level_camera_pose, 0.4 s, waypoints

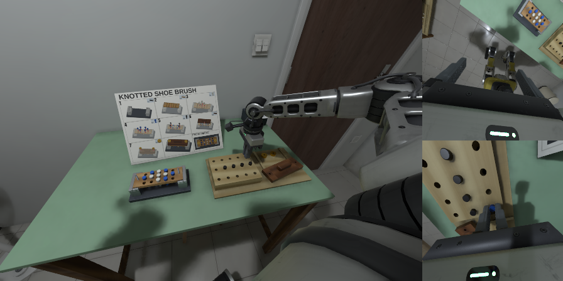R 148 415 423, 0 100 0, -19 -1 98, 13. L -270 65 60, 0 100 0, 86 0 52, 110. Base. Head -31 39. Camera 472, 0 63 78, 100 0 0
R537604356500600500481499598013 L433516265500600500586500552110 B500500500 E500500

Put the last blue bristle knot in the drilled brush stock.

R533590354500600500481500598000
